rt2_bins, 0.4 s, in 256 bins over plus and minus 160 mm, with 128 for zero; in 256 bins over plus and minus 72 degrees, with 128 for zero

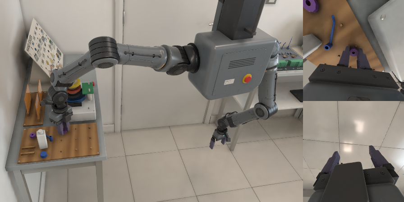R 170 -271 378, 0 0 -100, 11 -99 0, 94. L 150 726 826, 0 0 -100, 57 -82 0, 26. Base. Camera -875 790 1777, 71 -35 -61, -39 -92 8

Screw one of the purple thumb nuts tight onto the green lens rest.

0 128 128 128 128 128 128 0 145 114 182 128 128 163 254 128 128 128
